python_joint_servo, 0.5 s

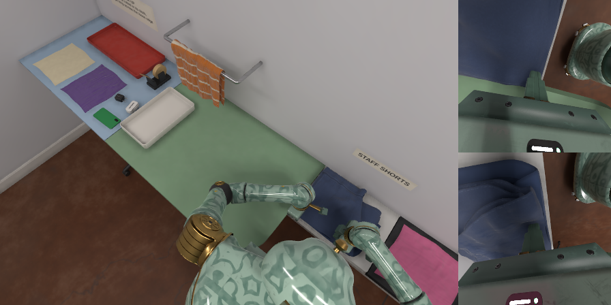R joints 60 33 -73 107 85 -96 9, 452 -84 40, 14 21 -97, -99 4 -13, 0. L joints 45 23 -55 107 81 -118 7, 446 78 34, 15 -14 -98, -99 4 -16, 0. Torso joints 319. Base. Camera -14 74 1129, 39 32 -86, 63 -77 -1
right.servo_j([1.046, 0.569, -1.268, 1.868, 1.480, -1.676, 0.159])
right.gripper.move(0.000)
left.servo_j([0.785, 0.407, -0.961, 1.864, 1.419, -2.060, 0.129])
left.gripper.move(0.000)
torso.move(0.319)
base.move(0.000, 0.000, 0.000)

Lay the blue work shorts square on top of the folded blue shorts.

right.servo_j([1.039, 0.625, -1.254, 1.880, 1.492, -1.661, 0.115])
left.servo_j([0.784, 0.406, -0.963, 1.856, 1.417, -2.059, 0.124])
